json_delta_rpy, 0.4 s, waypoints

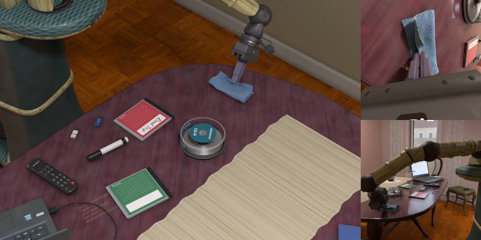R 625 190 23, -5 -64 -76, -14 -75 64, 2. Camera 1182 -1213 1328, -34 62 -71, 88 48 0

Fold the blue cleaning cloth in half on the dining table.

{"arm": {"position": {"x": 2.5, "y": 10.2, "z": 7.2}, "grip": 0.24}}
